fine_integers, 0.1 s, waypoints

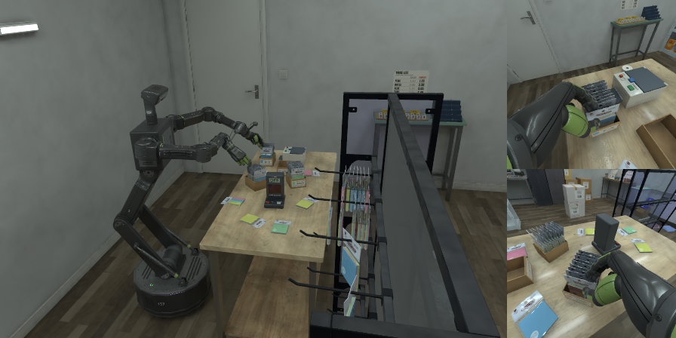R 564 89 149, 43 32 -84, 60 -80 0, 19, tips 15 30 124, 24 64 126, 7 64 126, -10 40 66, -22 39 59. L 624 396 146, 52 -6 -85, -13 -99 0, 19, tips 15 -30 124, 24 -64 125, 7 -64 125, -10 -40 66, -22 -39 60. Base. Camera 867 -2111 1091, -11 91 -40, 99 10 -4
56371,8914,14947,-27117,-9135,-7892,1894,1538,3007,12416,2352,6415,12553,669,6386,12565,-1009,4002,6601,-2163,3907,5908,62416,39591,14571,29867,-1886,8457,1893,1468,-2979,12391,2403,-6352,12506,659,-6392,12510,-999,-3986,6588,-2172,-3879,5987,0,0,0

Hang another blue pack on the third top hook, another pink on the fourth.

56681,8394,12981,-27357,-8645,-7854,1933,1536,3016,12415,2389,6430,12539,671,6388,12567,-1010,4002,6585,-2124,3893,5868,62501,40283,12588,29861,-1868,8468,1944,1514,-2927,12388,2375,-6445,12514,657,-6397,12509,-1002,-3983,6565,-2136,-3883,5939,-9,38,1
